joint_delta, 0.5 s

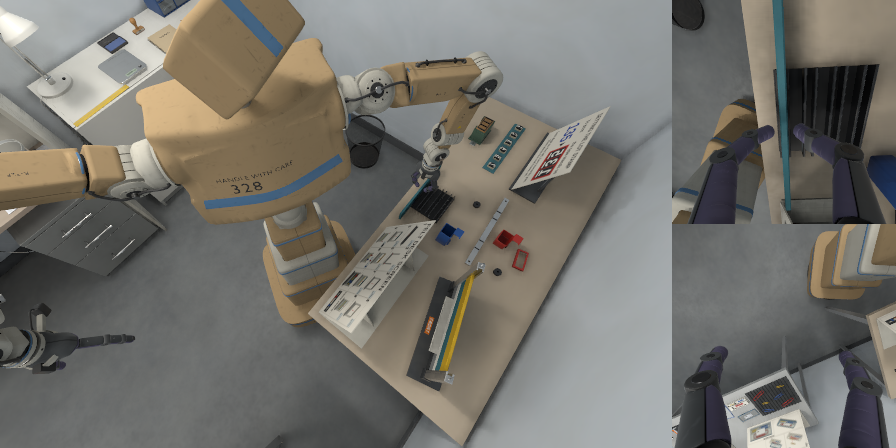R joints -16 133 7 106 -64 36 33, 317 -487 447, 0 0 -100, 0 100 0, 126, tips 0 -74 146, 0 74 147. L joints 47 85 -136 102 -1 -15 -57, 41 523 61, 0 0 -100, 87 49 0, 22, tips 0 19 146, 0 -19 146. Torso joints 646. Base. Camera 543 27 1149, -40 10 -91, 36 93 -5

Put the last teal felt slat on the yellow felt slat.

R500501500499499501499500 L450466533469512500517501t500500500i500500500 T499 B500500500
